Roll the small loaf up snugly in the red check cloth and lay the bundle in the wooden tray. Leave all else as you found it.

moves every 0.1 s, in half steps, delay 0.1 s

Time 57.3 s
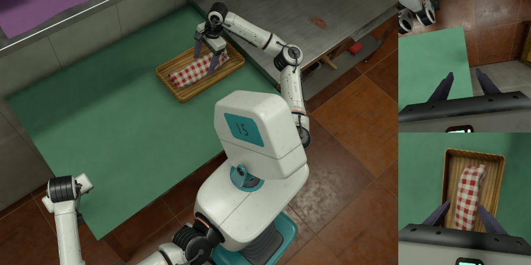C563 R526792478489599492440499580088e599745452 L421780330485597520421500439070e448746250

R536424455e532468491
R542426447e537468490
R540434447e537466488
R532446457e532460484
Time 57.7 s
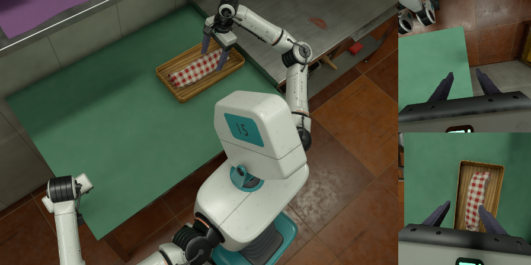C563 R535773467489599493441499580088e608737450 L421780330485597520421500439070e448746250

R523464470e522470487
R513480482
R506492492
hold
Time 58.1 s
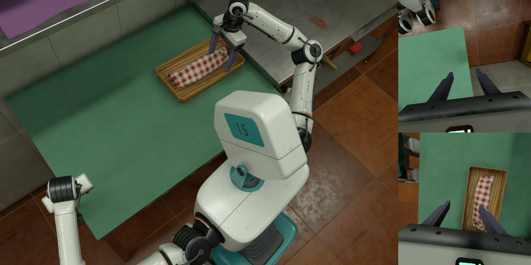C563 R539766462489599493441499580088e611733448 L421780330485597520421500439070e448746250

hold
hold
hold
hold
